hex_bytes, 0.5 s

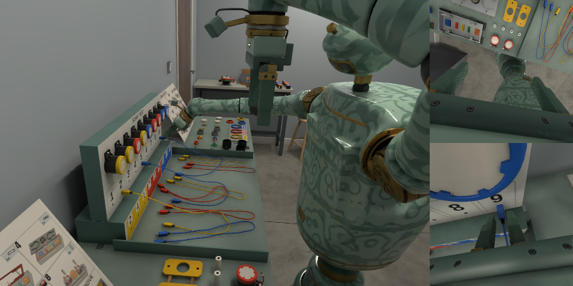R -216 485 1287, -71 70 5, 7 -1 100, 21. L 82 130 491, 0 100 0, 0 0 100, 110. Base. Camera 620, 1 38 93, 100 -4 0

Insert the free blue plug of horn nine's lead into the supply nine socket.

47F5685897EC7F780CCF9800800800800800800000800800800
